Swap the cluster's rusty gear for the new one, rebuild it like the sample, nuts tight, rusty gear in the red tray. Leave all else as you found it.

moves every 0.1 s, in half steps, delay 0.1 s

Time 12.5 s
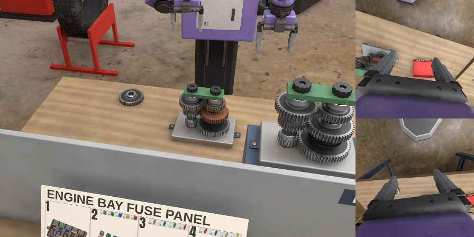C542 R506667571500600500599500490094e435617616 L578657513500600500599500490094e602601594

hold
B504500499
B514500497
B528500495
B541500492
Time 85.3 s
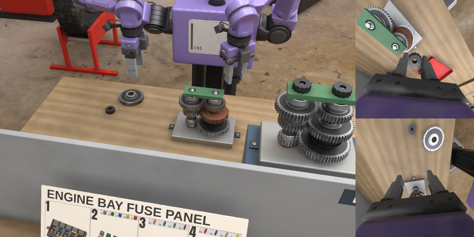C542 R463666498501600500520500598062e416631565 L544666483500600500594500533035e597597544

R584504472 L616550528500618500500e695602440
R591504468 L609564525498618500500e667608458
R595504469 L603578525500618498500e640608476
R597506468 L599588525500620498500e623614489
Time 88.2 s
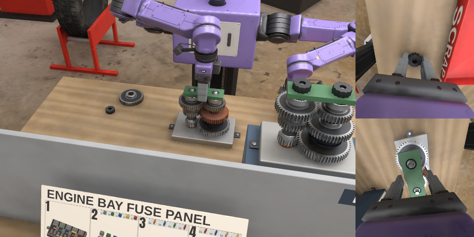C542 R518677480501600500520500598062e454625534 L597718496500600500480500402035e664661546

R500500500500500500460
R500500500500500500460
R500500500500500500490
R500500500500500500490
R500500500500500500490
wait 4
R500476500 L500480500
R498452500e508486508 L498458500
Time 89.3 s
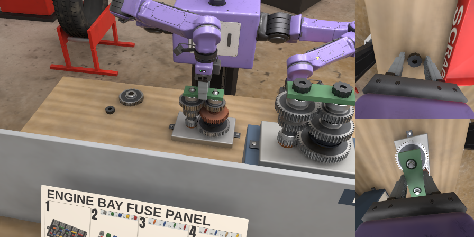C542 R518677480501600500520500598043e454625534 L597718496500600500480500402052e664661546

R486432503e502478516 L496428499
R469428509e489476521 L489406498
R436446517e458482531 L469398493
R405468525e427492540 L446400488500500500515
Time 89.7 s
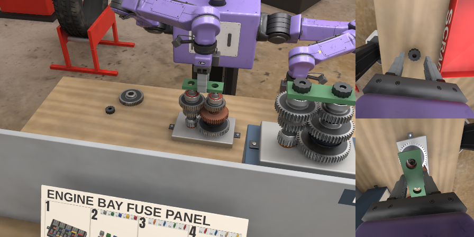C542 R517669480501600500520500598043e454622536 L596709496500600500480500402052e664659546

R382488531e405504550 L423410481
R368502534e396512556 L408420477
R365518537e395524558 L401426475
R369536536e397536558 L399430475
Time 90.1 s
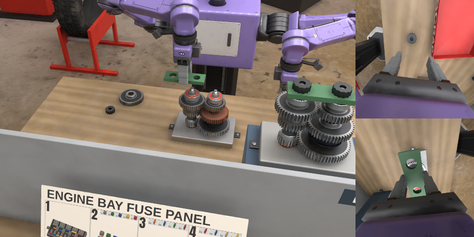C542 R500665484501600500520500598043e441622543 L586694493500600499480499402067e657643538

R380560533e404550552 L397432475
R394584530 L397432474
R410604526 L397432474
R425618522 L396432472
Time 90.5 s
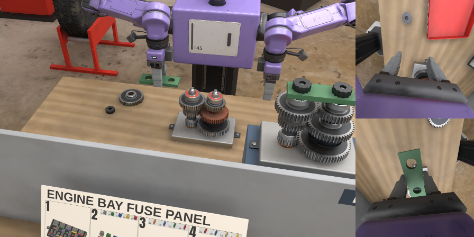C542 R478675490501600500520500598043e422632553 L568681488501600500480500402067e640625528

R435622520e444572530 L394438472
R441626518e449574529 L393444473
R443628518e457572527 L386456472
R448626515e465564525 L384468471
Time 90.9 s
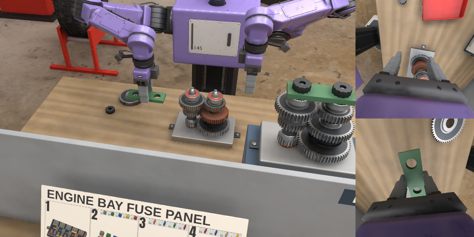C542 R469692493500600500520500598043e415640557 L554672485501600500480500402067e627618524

R464616511e475554516 L386484470
R479600507e483546508 L394496470
R491574504 L416504475
R499550502 L438506482
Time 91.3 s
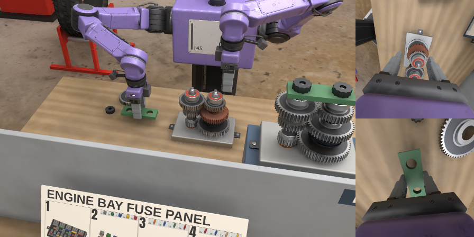C542 R462712494500600500520500598043e410650560 L535668480501600500480500402067e609615519

R500526502 L465506490
hold
L495502497
L500500498
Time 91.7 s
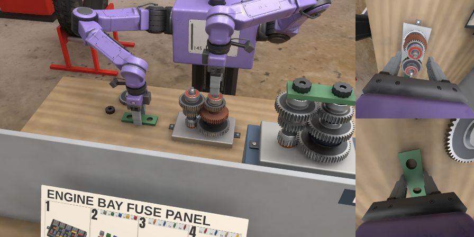C542 R461718495500600500520500598043e410652560 L527669478500600500480500402067e601615517

R500500500
hold
L500508500
L502526500
L502542500
L502554500
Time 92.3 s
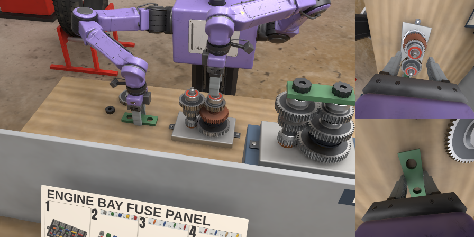C542 R461718495500600500520500598043e410652560 L527671478500600499480499402067e602616516

L500554500
L500544500
L500530500
hold
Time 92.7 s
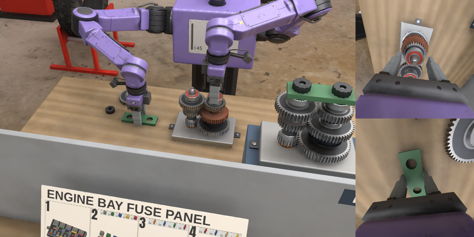C542 R461718495500600500520500598043e410652560 L527679478500600500480500402067e602618515

hold
hold
R500500500500500500519 L500500500502500500460
L500500500502500500460e501506496
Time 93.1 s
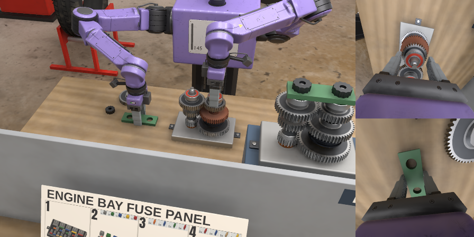C542 R461718495500600500520500598043e410652560 L527681478500600499480499402067e602618515

L500500500500500500460e501506496
L500500500500500500490
L500500500500500500490
L500500500500500500490
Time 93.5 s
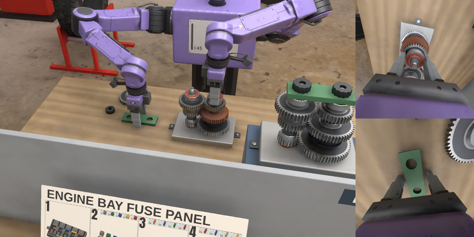C542 R461718495500600500520500598062e410652560 L527681478500600500480500402048e603619514

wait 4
R500484500 L500474500
R500464500 L500446500
R502436500 L507418502
R506414501 L518410508
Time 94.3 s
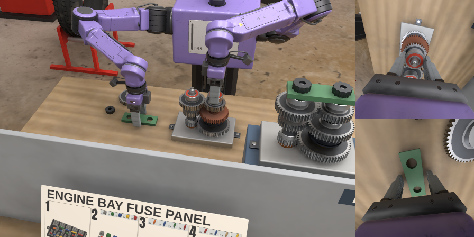C542 R461716494500600500520500598062e410652560 L527678478500600500480500402048e602618515

R516402496 L548426519e542476529
R529396493 L579454530e575486531
R547400489 L609486542e609498533
R560404485500500502504e539450466 L627514547e625512540
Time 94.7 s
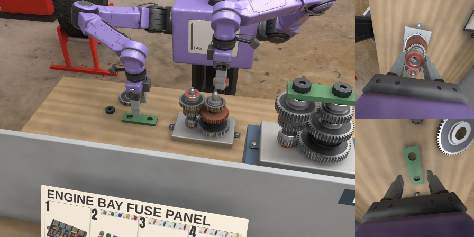C542 R463702494501600500520500598062e412645560 L533666480500600499480499402048e607614520

R568408484 L627544549e628528537
R571412481 L618570547e621544532
R573412480 L601596542e607556524
R575416480 L585614535e592564515
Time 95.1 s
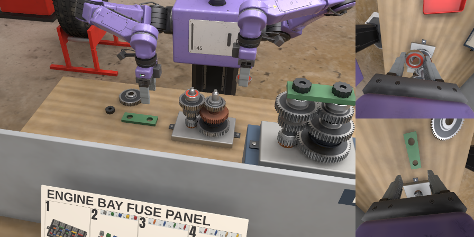C542 R473687491500600500520500598066e418636554 L553671487500600499480499402048e628617525

R579420479 L573628532e579570510
R587430477 L567634529e572574507
R595444475 L562636528e563576507
R600460472 L558634525e555576507
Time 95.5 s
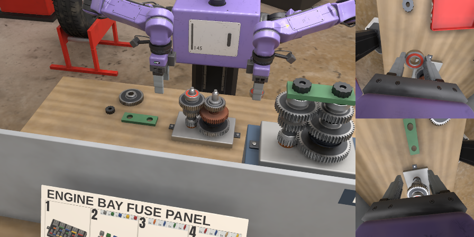C542 R486674488500600500520500598066e429628548 L566690492500600500480500402048e641628527

R600476472 L542624519e539564501
R593490475 L526610512e523552492
R573500480 L510582508
R552506487 L503556505
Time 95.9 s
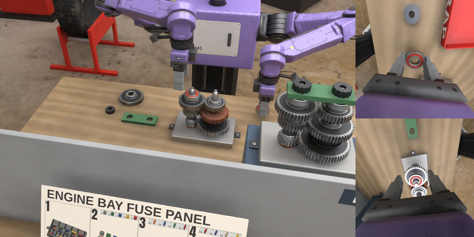C542 R503668483499600501520500598066e445623540 L573713495500600500480500402048e649640527

R531504492 L500530502
R516502496
hold
hold
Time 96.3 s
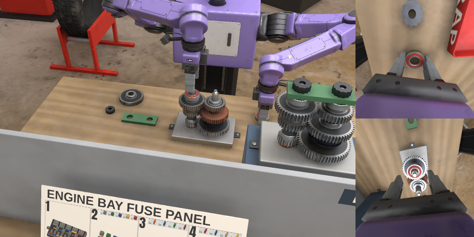C542 R509669482500600500520500598066e448623538 L574718496500600500480500402048e649641526

hold
R498516500
R498534500
R498552500
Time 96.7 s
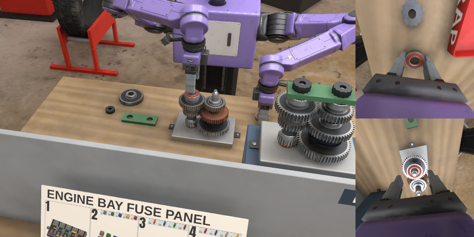C542 R509670482500600500520500598066e448623538 L574718496500600500480500402048e649642526

R500558500
R500550500
R500536500e490520492
R500522500
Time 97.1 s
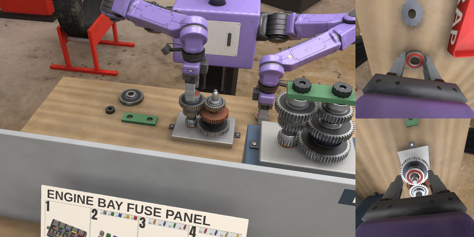C542 R509679481500600500520500598066e446626537 L574718495500600500480500402048e649642526

R500510500
hold
R500500500500500500460 L500500502500500500518
R500500500500500500460
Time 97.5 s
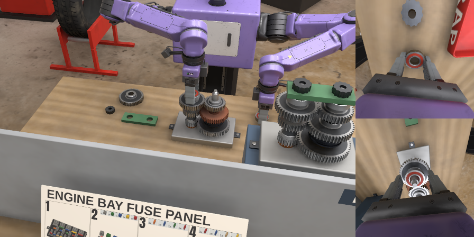C542 R509681481500600500520500598061e445628536 L574718495500600500480500402048e649642526

R500500500500500500460
R500500500500500500490 L500500500
R500500500500500500490
R500500500500500500490
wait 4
R500474500 L500482500
R499446502 L500462500
R495418505 L498434499
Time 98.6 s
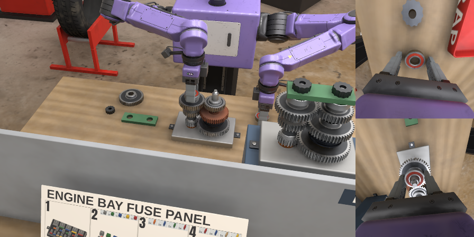C542 R509680481500600500520500598048e445627536 L574718496500600500480500402066e649641526

R487410513e500466527 L496414499
R463428536 L483402496
R440454560 L469398491
R417486582 L453400483e454444490
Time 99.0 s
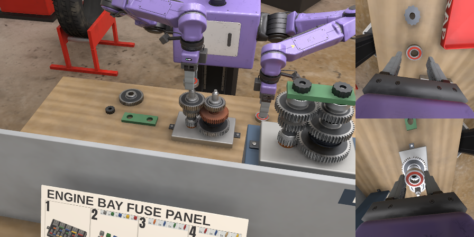C542 R507668483500600500520500598048e445622540 L573706495500600500480500402066e649637529

R406512595 L439404478500500500490e442442483
R406544595 L432408475e433442479
R413572589502500500500 L428412474e429442480
R426598578 L428414474e425446481
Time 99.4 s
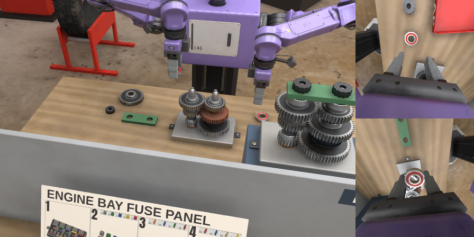C542 R493668497500600499520501598048e430623552 L565690492500600500480500402056e641627527

R438616566 L425416473e422450484
R446628556 L421422470e417456481
R453634551 L416430467500500500500
R456636548e447580535 L407446465
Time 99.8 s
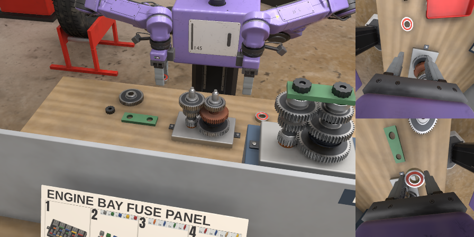C542 R482685508500600500520500598048e417633560 L553676488500600500480500402056e628619524

R461634544e455580534 L403460464
R471624534 L403478464
R482608521 L410492466
R494582510 L427500472
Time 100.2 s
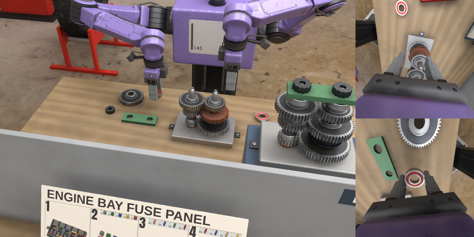C542 R475706515500600500521500598048e409646565 L538669482501600500480501402056e612615520

R499554504 L448506480
R500528502 L468504487
R500512502
hold
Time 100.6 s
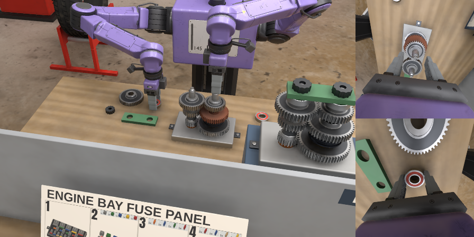C542 R474718516500600500520500598048e408650565 L528669478501600500480501402056e602615517

hold
hold
L502520500
L502542500
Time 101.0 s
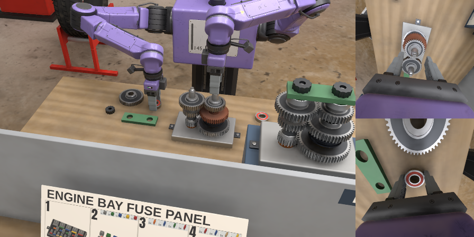C542 R474718516500600500520500598048e408650565 L527669478500600500480500402056e601615517

L502562500e512522481
L502570500
L500562500
L500546502
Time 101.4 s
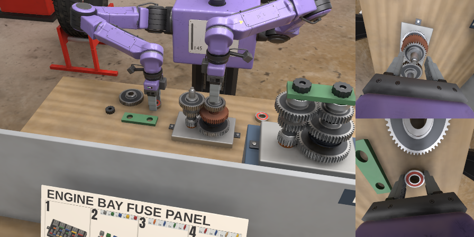C542 R474718516500600500520500598048e408650565 L527678477500600500480500402056e602618515

L500526502
hold
hold
R500500500500500500518 L500502500500500502460
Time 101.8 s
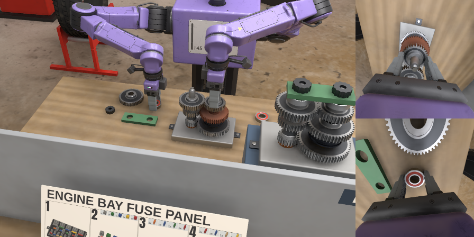C542 R474718516500600500520500598048e408650565 L527683478500600500480500402056e603619513

L500500500500500500460
L500500500500500500460
L500500500500500500490
L500500500500500500490
L500500500500500500490
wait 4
L500476500
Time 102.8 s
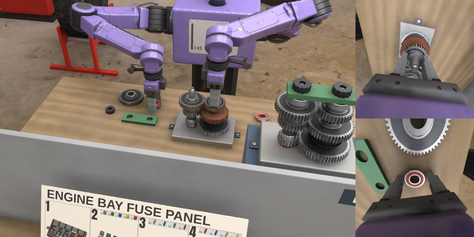C542 R474718516500600500520500598066e408650565 L527683478500600500480500402039e603620513

R500498500 L500450500
R500484500 L500416500
R500464502 L502396500e492472525
R502436500 L511394493e495474522
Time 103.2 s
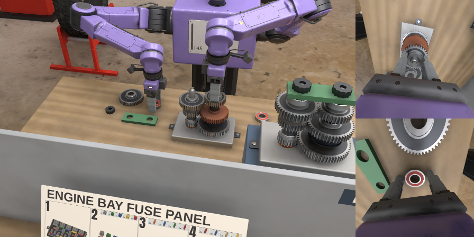C542 R474717516500600500520500598066e408650565 L527675478500600500480500402039e602618515

R503416497 L525404484e504482517
R512402489 L552434467
R522398480e521454485 L578462450
R534400469 L600496439
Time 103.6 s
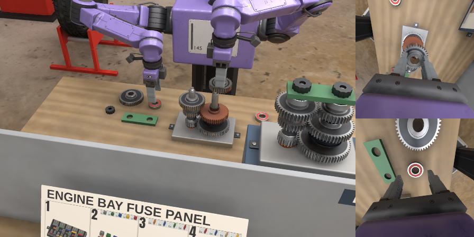C542 R475704515500600500520500598066e409645567 L532662475500600500480500402039e603614518

R543404459500500500490 L611522432
R550408453 L608550435
R552410450 L595574442e566548482
R553412448 L577598455
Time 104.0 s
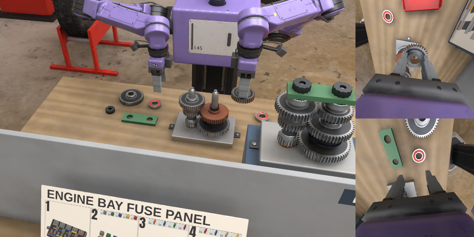C542 R482688508500600500520500598056e415636561 L549666464500600500480500402039e613618517

R553414448 L561616463
R558420443e569454452 L550626469
R564430439e574462447 L545630475
R570444432e580470441 L540632478
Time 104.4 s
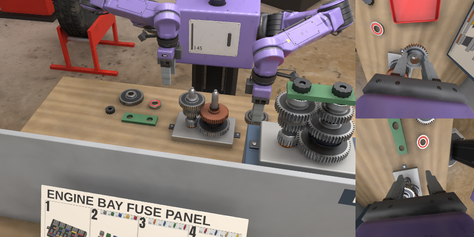C542 R491675499500600500520500598056e425627554 L559685457500600500480500402039e621627513

R573460429e586478440 L536630479
R573476429e585488442 L525620486
R568492434e578496446 L515602492
R555500448e561502456 L504574499
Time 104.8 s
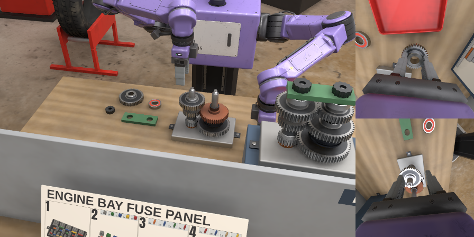C542 R502668488500600501520499598056e438623545 L565706454500600500480500402039e625636510

R538506462 L500548502
R522506478 L499524502
hold
hold
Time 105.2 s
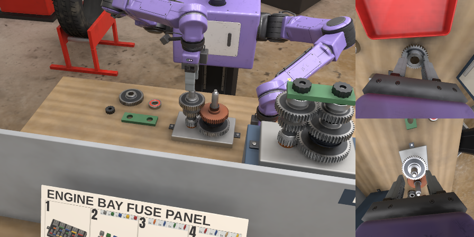C542 R508669482500600500520500598056e447623539 L565714454500600500480500402039e626640508

hold
hold
R500520500
R500540500
R500560500
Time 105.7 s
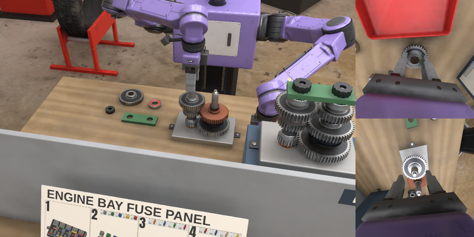C542 R509670482500600500520500598056e447623538 L565714454500600500480500402039e626640508

R498568500
R498560500
R499546502e491522490
R500526502e494516493
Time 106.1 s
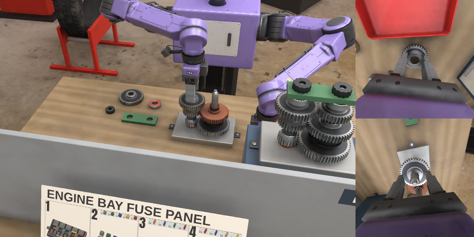C542 R509681481500600500520500598056e445627537 L565714454500600500480500402039e626640508

hold
hold
R500500500500500500460 L500500500500500500518
R500500500500500500460
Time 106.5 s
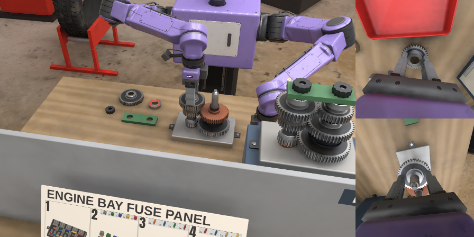C542 R509683482500600500520500598055e444629536 L565714454500600500480500402039e626640508

R500500500500500500460
hold
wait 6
R500476500
R500448500 L500498502
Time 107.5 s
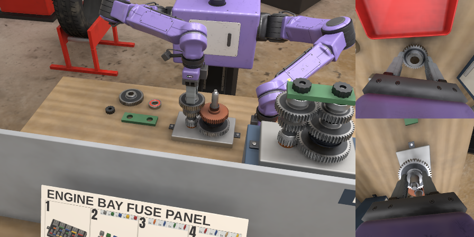C542 R509683482500600500520500598039e445629536 L565714454500600500480500402057e626640508

R500414500 L500484502
R498394500e521460518 L500466502
R487392497e517464519 L497444503
R471406493e510472516 L491426504
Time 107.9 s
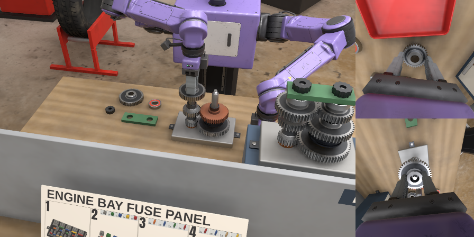C542 R509671481501600500520499598039e447624538 L565711454500600500480500402057e626639509

R440430482e490486517 L482412512
R411458472e469504516 L474406519
R386490464 L461406526
R375518460 L452408530500500500492
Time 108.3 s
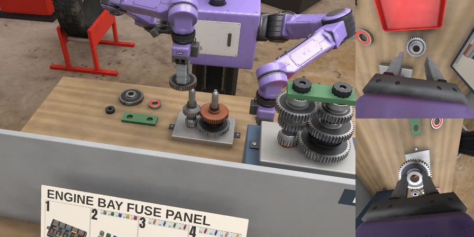C542 R499661478500600500520500598039e446622540 L562698456500600500480500402057e625634511

R380550463 L448412533e469460509
R393574466 L446414534
R413598474e442562500 L447416536
R429614478e448568496 L443418538
